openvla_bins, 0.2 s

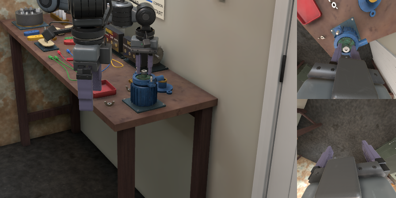R -125 -9 1077, -1 91 42, -8 42 -90, 94. L -15 -106 1804, -2 90 43, 99 6 -9, 30. Base. Camera 1622, 1 -91 -42

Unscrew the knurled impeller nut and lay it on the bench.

128 128 128 128 128 128 255 128 128 128 128 205 164 82 128 128 128
